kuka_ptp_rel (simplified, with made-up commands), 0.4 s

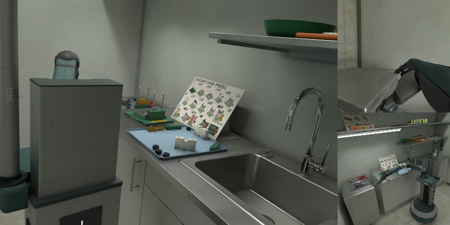R joints 24 52 59 16 -55, 787 -344 972, 19 -63 -75, 96 29 0, 70, tips 15 -12 123, 15 101 125, 6 44 74. Torso joints 571. Base. Camera -851 312 1371, 73 -64 -25, -63 -77 12

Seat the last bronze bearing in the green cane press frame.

PTP_REL {A1 0.04, A2 0.09, A3 -0.16, A4 0.09, A5 -0.05}
SET_base({forward -97.8, left 3.1, turn_left -3.79})
